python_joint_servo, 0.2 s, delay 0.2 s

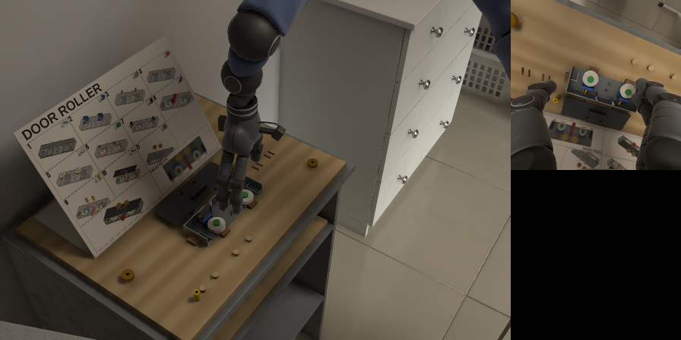R joints 8 126 -38 124 -47 15 82, 402 -699 103, 1 0 -100, 84 54 1, 137, tips 0 -81 177, 15 79 178, -15 79 178. Torso joints 626. Base. Camera 956 56 1023, -44 -57 -69, -79 61 0
arm.servo_j([0.145, 2.207, -0.671, 2.168, -0.827, 0.270, 1.433])
arm.gripper.move(0.137)
arm.move_thumb(0.000, -0.081, 0.177)
arm.move_index(0.015, 0.079, 0.178)
arm.move_middle(-0.015, 0.079, 0.178)
torso.move(0.626)
base.move(0.000, 0.000, 0.000)

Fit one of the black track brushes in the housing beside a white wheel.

arm.servo_j([0.226, 2.271, -0.820, 2.153, -0.762, 0.309, 1.286])
arm.gripper.move(0.111)
arm.move_thumb(0.000, -0.070, 0.177)
arm.move_index(0.015, 0.059, 0.178)
arm.move_middle(-0.015, 0.061, 0.178)
